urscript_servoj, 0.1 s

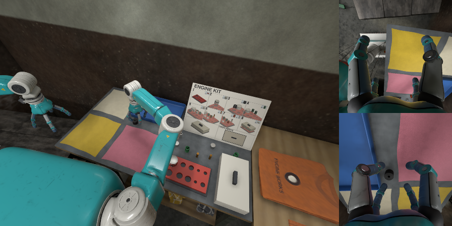R joints 85 28 -62 71 -97 98 113, 538 -85 95, -1 -1 -100, -59 81 0, 62, tips 0 -38 123, 38 0 124, 0 38 124, -37 0 123. L joints 99 83 -71 129 -67 90 113, 343 268 203, 1 0 -100, 71 70 0, 126, tips 0 73 123, 73 0 123, 0 -73 123, -73 0 123. Torso joints 361. Base. Camera -24 -373 782, 68 12 -72, 20 -98 3
servoj([1.4883, 0.4889, -1.0806, 1.2416, -1.6998, 1.7116, 1.9666]) # right
rq_move(129) # right
set_thumb([0.000, -0.038, 0.123]) # right
set_index([0.038, 0.000, 0.124]) # right
set_middle([0.000, 0.038, 0.124]) # right
set_ring([-0.037, 0.000, 0.123]) # right
servoj([1.7197, 1.4446, -1.2406, 2.2571, -1.1619, 1.5792, 1.9772]) # left
rq_move(0) # left
set_thumb([0.000, 0.073, 0.123]) # left
set_index([0.073, 0.000, 0.123]) # left
set_middle([0.000, -0.073, 0.123]) # left
set_ring([-0.073, 0.000, 0.123]) # left
set_torso([0.361])
set_base([0.000, 0.000, 0.0000])

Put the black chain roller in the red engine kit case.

servoj([1.5220, 0.3713, -1.1052, 1.0421, -1.7259, 1.6677, 1.8928]) # right
rq_move(128) # right
set_index([0.038, 0.000, 0.123]) # right
set_middle([0.000, 0.038, 0.123]) # right
